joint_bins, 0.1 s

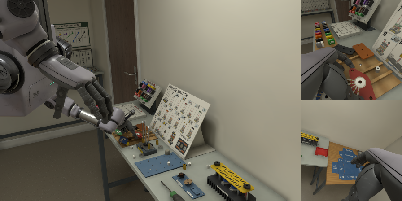R joints 33 99 135 -87 80 -135, 325 -310 514, 0 0 -100, 100 0 0, 96, tips 15 -12 123, 26 105 124, 5 106 125, -16 106 122, -40 102 103. L joints -32 31 101 -18 -70 149, 269 561 36, 48 16 -87, 40 -91 5, 45, tips 14 -5 125, 24 -86 126, 5 -45 63, -12 -42 56, -28 -40 51. Torso joints 683. Base. Camera 554 -887 752, -12 94 -33, 99 11 -4

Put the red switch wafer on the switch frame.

128 128 128 128 127 128 255 128 128 128 128 128 128 128 128 128 128 128 128 128 128 128 122 130 143 129 120 125 78 128 128 128 128 128 128 128 128 128 128 128 128 128 128 128 128 128 128 128
